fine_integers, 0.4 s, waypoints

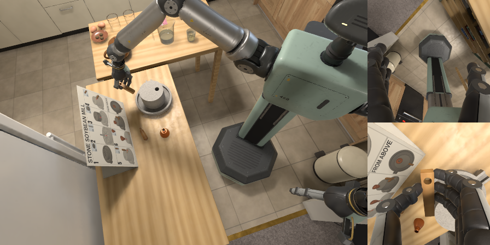R 291 -802 185, 12 -15 -98, -99 -4 -11, 15, tips 0 -18 144, 23 15 146, 0 15 146, -23 14 146. L 465 137 420, 0 0 -100, 0 -100 0, 126, tips 0 76 145, 23 -74 147, 0 -74 147, -23 -74 147. Base. Camera 663 -187 1065, -34 -22 -91, -48 88 -4
29150,-80164,18529,22315,-21576,2915,1469,0,-1778,14417,2303,1519,14636,0,1461,14614,-2303,1373,14642,46521,13675,41973,-31397,-2,34,12610,0,7573,14487,2303,-7402,14656,0,-7403,14656,-2303,-7403,14656,0,0,0

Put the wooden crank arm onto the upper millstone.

31312,-79487,16439,26475,-16249,1286,44,0,-47,13714,2303,544,14312,0,607,14330,-2303,373,14342,46524,13685,41969,-31396,-2,41,12610,0,7573,14487,2303,-7402,14656,0,-7403,14656,-2303,-7403,14656,-4,-17,-2
